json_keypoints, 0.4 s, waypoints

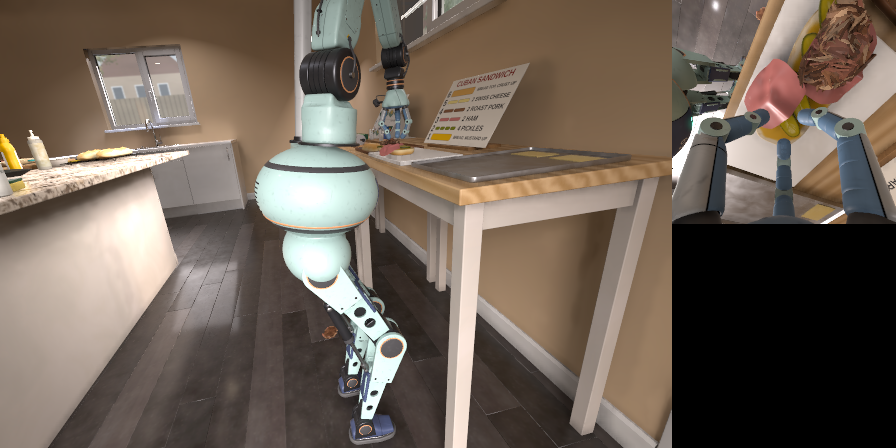R 248 239 963, 0 1 -100, 100 0 0, 38, tips 0 -27 147, 23 13 147, -23 13 146. Base. Camera -184 -825 1028, 16 93 -32, 98 -20 -9
{"arm": {"points": [248.3, 238.5, 1082.6, 219.5, 239.6, 962.5, 277.5, 239.3, 962.6], "thumb": [0.0, -27.4, 146.8], "index": [23.3, 13.2, 146.6], "middle": [-23.4, 13.3, 146.4]}, "base": [0.0, 0.0, 0.000]}

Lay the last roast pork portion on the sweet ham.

{"arm": {"points": [222.1, 243.2, 1092.1, 192.1, 244.3, 972.1, 251.9, 244.0, 972.0], "thumb": [0.0, -27.5, 146.7], "index": [23.8, 13.7, 146.6], "middle": [-23.8, 13.6, 146.4]}, "base": [0.2, 0.0, 0.000]}
